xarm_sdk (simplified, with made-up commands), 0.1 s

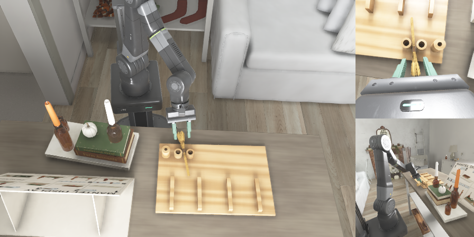R 500 179 68, 47 2 -88, 4 -100 0, 44. Base. Camera 1216 51 1204, -57 9 -81, 12 99 2
arm.set_servo_cartesian([499.7, 178.8, 68.3, 179.8, -28.1, 2.6])
arm.set_gripper_position(342)
base.move(0.0, 0.0, 0.0)

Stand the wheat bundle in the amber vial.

arm.set_servo_cartesian([510.3, 179.5, 47.5, 179.8, -28.2, 2.6])
arm.set_gripper_position(234)
